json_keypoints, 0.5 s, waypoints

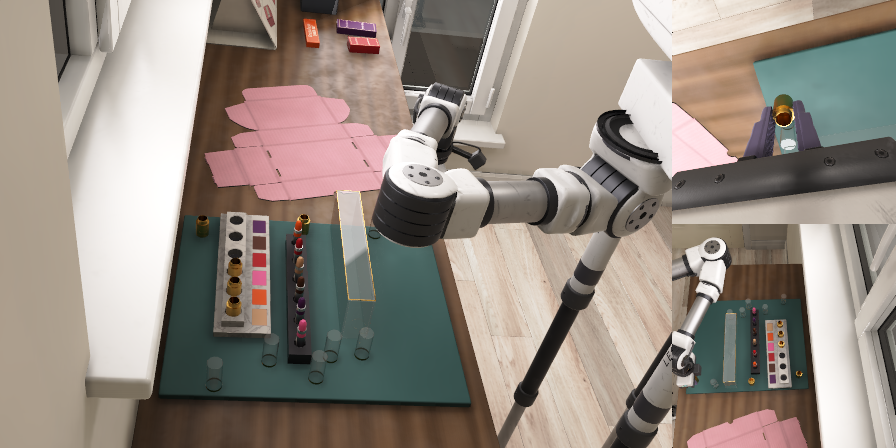R 469 -222 891, 2 0 -100, -2 100 0, 22. Base. Camera 803 848 1723, -14 -76 -63, -99 7 13
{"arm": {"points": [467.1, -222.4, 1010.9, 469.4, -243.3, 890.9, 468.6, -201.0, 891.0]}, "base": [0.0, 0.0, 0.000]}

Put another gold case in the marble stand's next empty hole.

{"arm": {"points": [541.5, -200.3, 1068.3, 543.3, -209.8, 948.3, 542.9, -189.8, 948.4]}}
